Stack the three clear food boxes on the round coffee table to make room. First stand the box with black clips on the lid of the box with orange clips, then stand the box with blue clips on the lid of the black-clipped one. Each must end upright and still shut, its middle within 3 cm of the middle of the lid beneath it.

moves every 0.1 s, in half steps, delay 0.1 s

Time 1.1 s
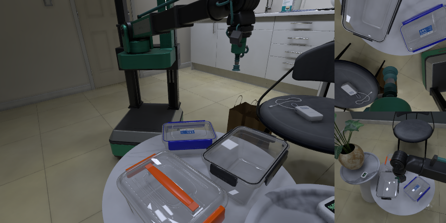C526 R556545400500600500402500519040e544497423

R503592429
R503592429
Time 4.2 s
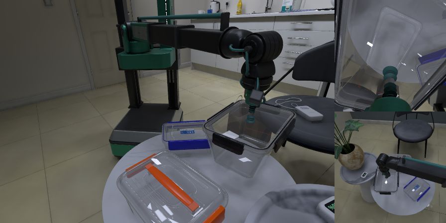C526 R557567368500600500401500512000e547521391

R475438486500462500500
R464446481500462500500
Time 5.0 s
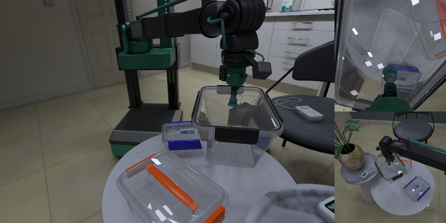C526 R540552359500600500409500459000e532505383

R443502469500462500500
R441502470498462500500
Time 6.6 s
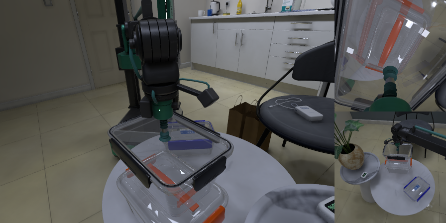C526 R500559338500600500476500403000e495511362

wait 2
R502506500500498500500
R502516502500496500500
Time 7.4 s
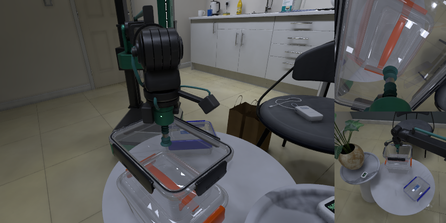C526 R500563338500600500478500402000e496515363

R500502500
hold
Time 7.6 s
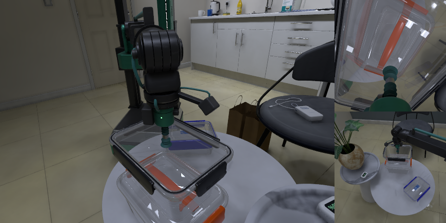C526 R500563338500600500479500402000e496515363

hold
R500504500500500500530
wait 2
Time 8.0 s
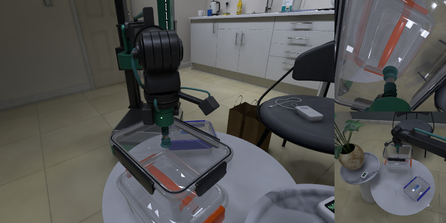C526 R500563338500600500479500402000e496515363

hold
R500504500
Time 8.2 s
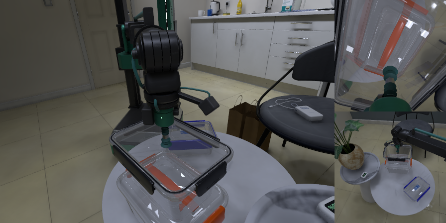C526 R500563338500600500479500402040e496516363

hold
R500490504
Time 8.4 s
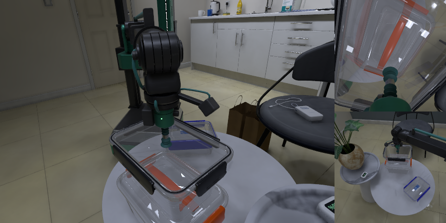C526 R500564338500600500479500402040e496516363

R503472514
R509456533
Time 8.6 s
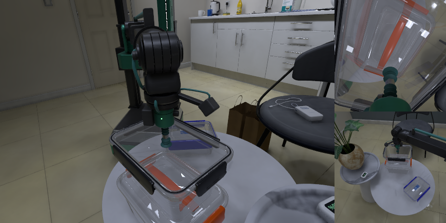C526 R500563338500600500479500402040e496515363

R514450557
R520460580
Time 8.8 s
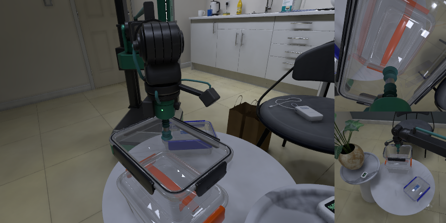C526 R501560340500600500479500402040e496511366

R524476598
R527494608
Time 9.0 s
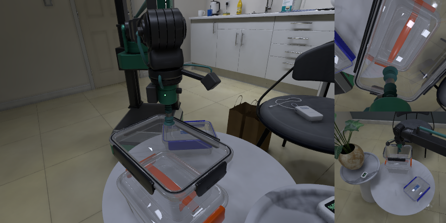C526 R503554349500600500479500402040e498507374

R527510610
R527526608
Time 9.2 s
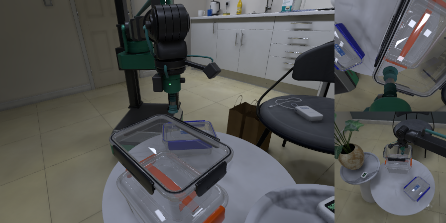C526 R506553360500600500479500402040e500507385

R526540604
R524552598
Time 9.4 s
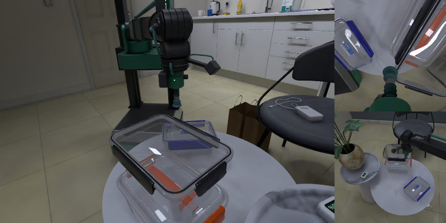C526 R508556372500600500479500402040e502509396

R521564592
R520574582
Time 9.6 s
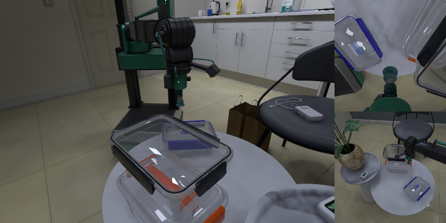C526 R511561382500600500479500402040e504513406

R520584578
R519588570
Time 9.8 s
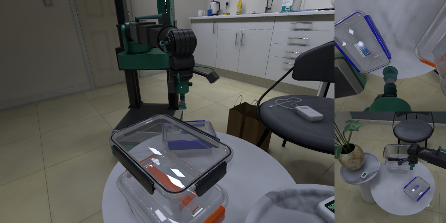C526 R513568391500600500479500402040e506520415

R518590565
R514588559
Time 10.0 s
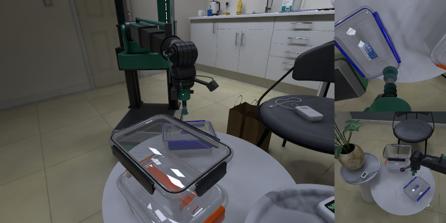C526 R515578398500600500479500402040e507528422

R511582553
R510572543
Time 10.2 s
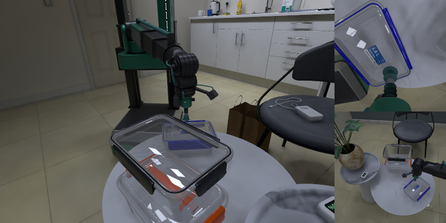C526 R517587404500600500479500402040e508536428

R509552529
R504530516
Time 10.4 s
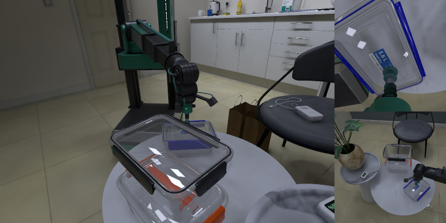C526 R518595409500600500479500402040e509543433

R501512506
hold
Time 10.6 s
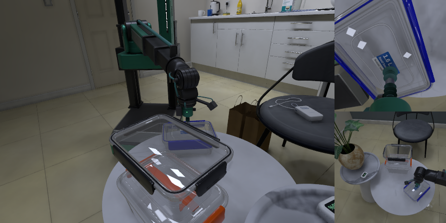C526 R518598411500600500479500402040e510546434

R500500500
hold
R500506502500500500460
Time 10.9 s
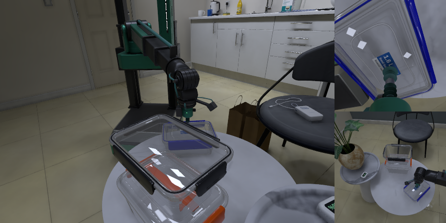C526 R518599412500600500479500402040e510546434

R501516506
R501522508
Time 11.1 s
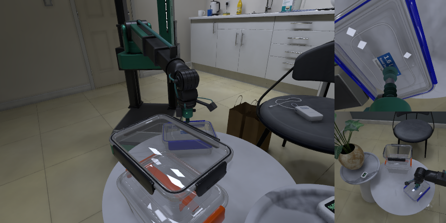C526 R518600412500600500479500402040e510547435

R501520508
R503518506
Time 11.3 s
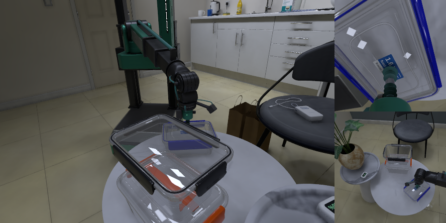C526 R518602413500600500479500402000e510549435

R502514502
R500510500
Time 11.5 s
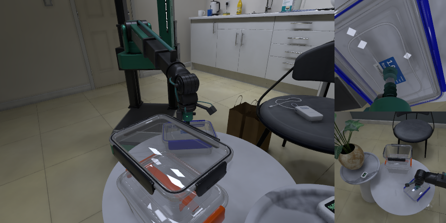C526 R519604413500600500479500402000e510550436

hold
hold
R500490498
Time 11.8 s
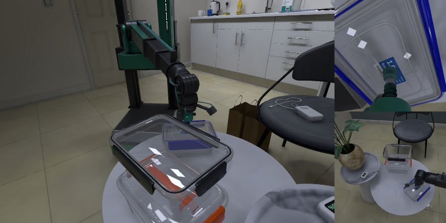C526 R519604413500600500479500402000e510551436

R500470496
R497442492
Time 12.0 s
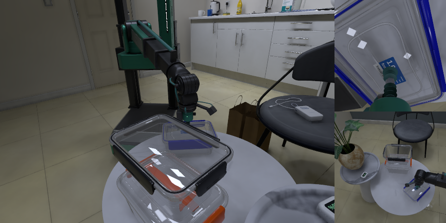C526 R519603413500600500479500402000e510550436

R497420492
R497402488
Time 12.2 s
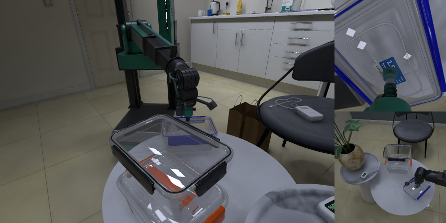C526 R518596412500600500479500402000e510546435

R497394488500502500500
R497388486500510500500
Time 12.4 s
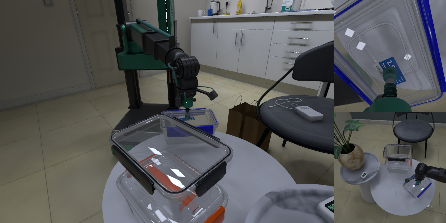C526 R518586411500600500479500402000e510537435

R496386484500518500500
R494390480500524500500
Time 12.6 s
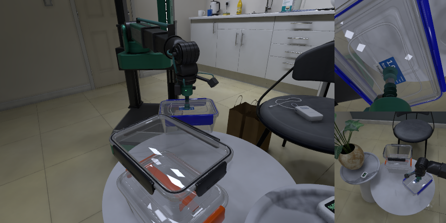C526 R518574410500600500474500403000e509527433

R494390477500528500500
R493392469500528500500
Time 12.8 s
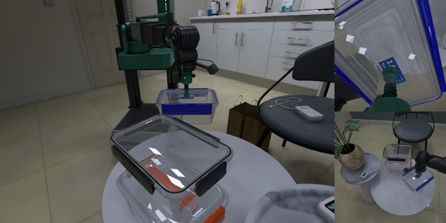C526 R517563407500600500465500406000e509517432

R490398459500526500500
R486406443500526500500
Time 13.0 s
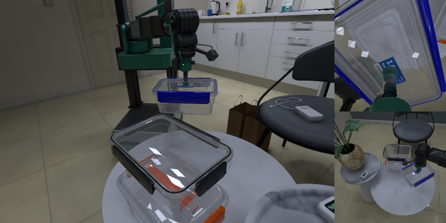C526 R516552404500600500456500410000e508508429

R483414429500528500500
R480432416500528500500
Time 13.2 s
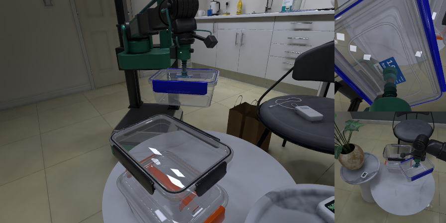C526 R515542398500600500448500415000e507499423

R479448408500528500500
R476466396500528500500
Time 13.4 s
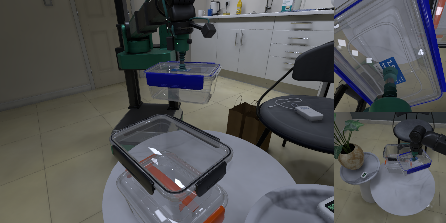C526 R513535389500600500440500420000e506492415

R473484392498526500500
R473498390498526500500
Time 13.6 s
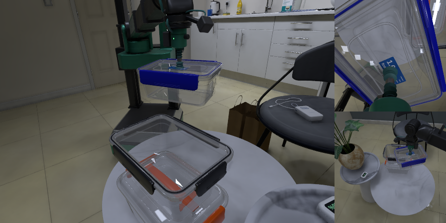C526 R510532378500600500432500427000e504489404

R475504392500526500500
R475510392500528500500
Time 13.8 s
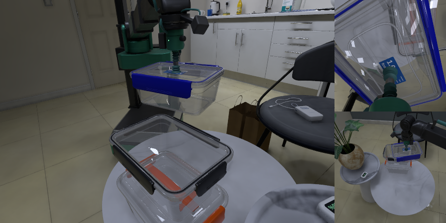C526 R507532367500600500425500434000e502488393

R475514392500528500500
R474516402500524500500
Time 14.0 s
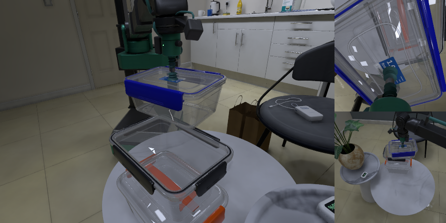C526 R505534355500600500419500442000e500489382

R480516416498520500500
R484518435498516500500
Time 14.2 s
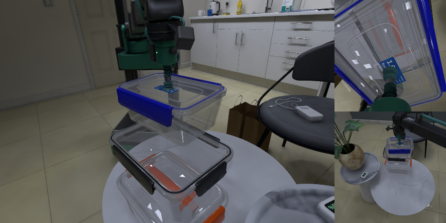C526 R502535345500600500414500448000e498490372

R490520459500510500500
R494512480
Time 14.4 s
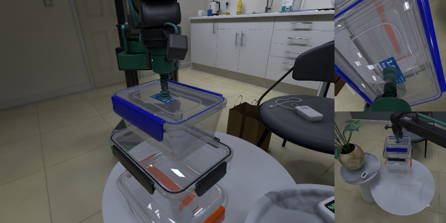C526 R501538339500600500412500453000e497492365

hold
hold
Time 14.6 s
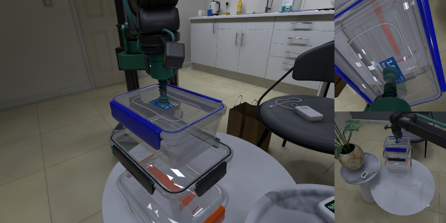C526 R501539338500600500411500454000e496493362

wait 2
R500508502
R500516502
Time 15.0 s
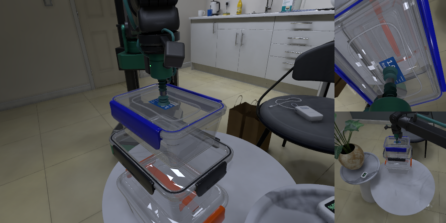C526 R501539338500600500411500454000e496493362

R500518502
R500514500
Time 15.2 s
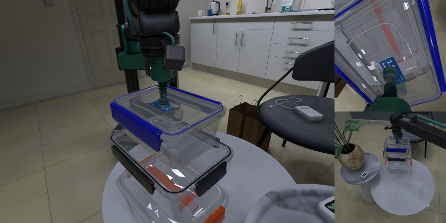C526 R501540338500600500411500454000e496495362

R500512500
R500510500
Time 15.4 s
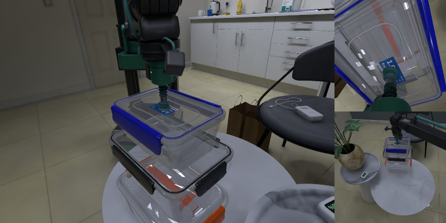C526 R501542338500600500411500454000e496496362

hold
hold
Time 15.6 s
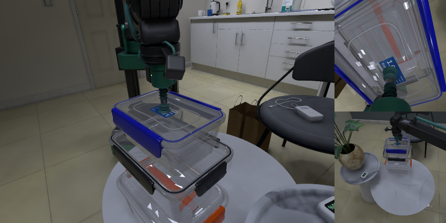C526 R501543338500600500411500454000e496497362

hold
R500504500500500500530
hold
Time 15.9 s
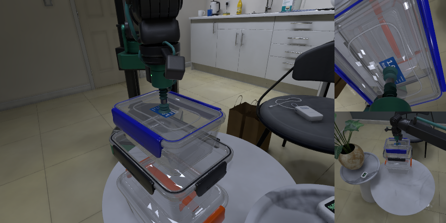C526 R501543338500600500411500454000e496497362

hold
hold
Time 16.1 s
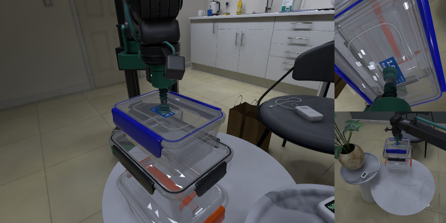C526 R501543338500600500411500454000e496497362

hold
hold
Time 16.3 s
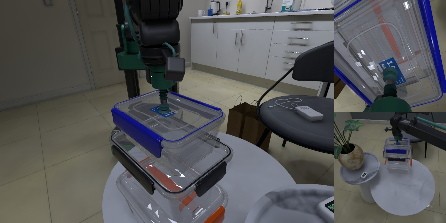C526 R501543338500600500411500454040e496498363

R500492500
R500476502
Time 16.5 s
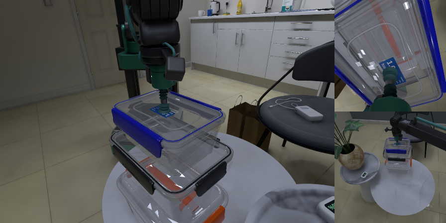C526 R501543338500600500411500454040e496498363

R499458506
R497442514
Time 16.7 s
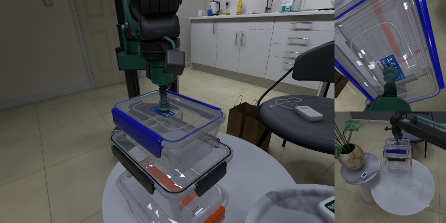C526 R501540338500600500411500454040e496496363

R495436527
R490436543
